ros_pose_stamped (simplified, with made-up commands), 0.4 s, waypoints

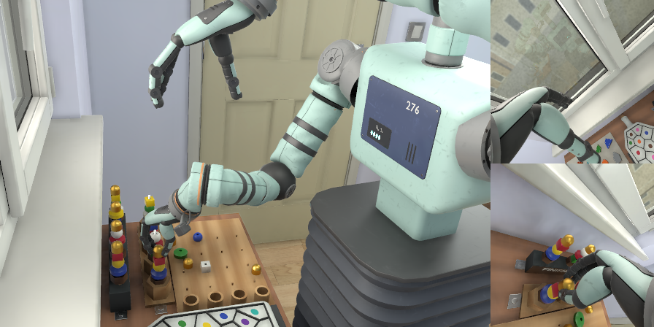R 485 -145 125, 0 0 -100, 68 -74 0, 15, tips 13 25 104, 20 53 105, 5 53 105. L 482 84 530, 0 0 -100, -100 0 0, 81, tips 13 10 103, 18 -89 104, 3 -90 105. Base. Camera 637 590 705, -36 -82 -45, -93 37 8
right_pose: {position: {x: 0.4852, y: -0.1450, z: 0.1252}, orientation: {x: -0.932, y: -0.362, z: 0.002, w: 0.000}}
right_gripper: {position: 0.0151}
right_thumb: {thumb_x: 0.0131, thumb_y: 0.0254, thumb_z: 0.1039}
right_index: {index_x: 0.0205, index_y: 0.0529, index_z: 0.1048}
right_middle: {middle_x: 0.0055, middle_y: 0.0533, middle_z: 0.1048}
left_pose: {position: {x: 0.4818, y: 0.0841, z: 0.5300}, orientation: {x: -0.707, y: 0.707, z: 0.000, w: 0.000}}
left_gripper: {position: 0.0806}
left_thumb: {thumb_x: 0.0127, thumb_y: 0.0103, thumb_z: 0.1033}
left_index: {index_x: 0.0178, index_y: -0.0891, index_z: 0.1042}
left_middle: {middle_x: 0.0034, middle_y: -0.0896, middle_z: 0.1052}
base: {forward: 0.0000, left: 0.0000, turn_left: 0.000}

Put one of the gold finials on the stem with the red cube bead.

right_pose: {position: {x: 0.4848, y: -0.1449, z: 0.1247}, orientation: {x: -0.913, y: -0.409, z: 0.003, w: -0.001}}
right_gripper: {position: 0.0208}
right_thumb: {thumb_x: 0.0130, thumb_y: 0.0228, thumb_z: 0.1040}
right_index: {index_x: 0.0201, index_y: 0.0561, index_z: 0.1049}
right_middle: {middle_x: 0.0054, middle_y: 0.0565, middle_z: 0.1048}
left_pose: {position: {x: 0.4819, y: 0.0842, z: 0.5298}, orientation: {x: -0.707, y: 0.707, z: 0.000, w: 0.001}}
base: {forward: -0.0001, left: 0.0000, turn_left: 0.000}
